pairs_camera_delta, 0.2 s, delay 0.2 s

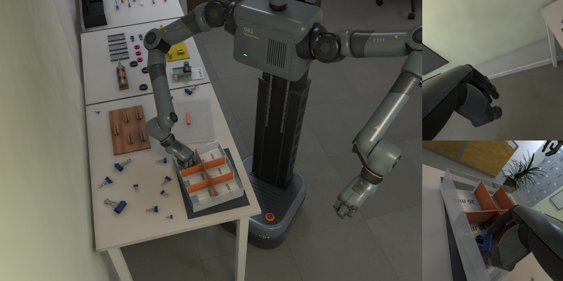R -103 103 1734, 8 70 71, 86 31 -40, 18, tips 16 23 123, 26 71 125, 6 45 66, -13 42 59. L 420 214 1304, 2 66 75, 75 -51 43, 15, tips 17 -31 123, 25 -63 125, 6 -63 125, -13 -41 67. Base. Camera 1383, -3 -67 -74

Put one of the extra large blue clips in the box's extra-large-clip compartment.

R: position x=+0 y=-3 z=-3 grip=+1 thumb thumb_x=+0 thumb_y=-1 thumb_z=+0 index index_x=+0 index_y=+0 index_z=+0 middle middle_x=+0 middle_y=+0 middle_z=-1 ring ring_x=+0 ring_y=+0 ring_z=+0 | L: position x=+0 y=+0 z=+0 grip=+1 thumb thumb_x=+0 thumb_y=+0 thumb_z=+0 index index_x=+0 index_y=+0 index_z=+0 middle middle_x=+0 middle_y=+0 middle_z=+0 ring ring_x=+0 ring_y=+0 ring_z=+0 | base forward=+0 left=+0 turn_left=+0.0
